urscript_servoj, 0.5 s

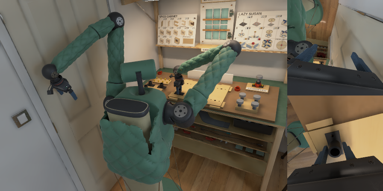R joints 123 25 -128 116 -70 59 -8, 654 -36 61, 0 0 -100, 99 -12 0, 46. L joints 157 -3 24 134 20 84 13, -119 425 427, 32 12 -94, 6 99 15, 110. Torso joints 574. Base. Camera -825 -530 991, 74 44 -51, 43 -89 -14
servoj([2.1506, 0.4421, -2.2319, 2.0279, -1.2189, 1.0313, -0.1352]) # right
rq_move(148) # right
servoj([2.7452, -0.0578, 0.4190, 2.3468, 0.3498, 1.4629, 0.2224]) # left
rq_move(0) # left
set_torso([0.574])
set_base([0.000, 0.000, 0.0000])

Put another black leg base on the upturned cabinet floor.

servoj([2.1791, 0.3970, -2.1648, 1.9557, -1.1266, 1.1000, -0.1666]) # right
rq_move(134) # right
servoj([2.7441, -0.0577, 0.4197, 2.3478, 0.3505, 1.4623, 0.2226]) # left
set_base([0.000, 0.000, -0.0001])
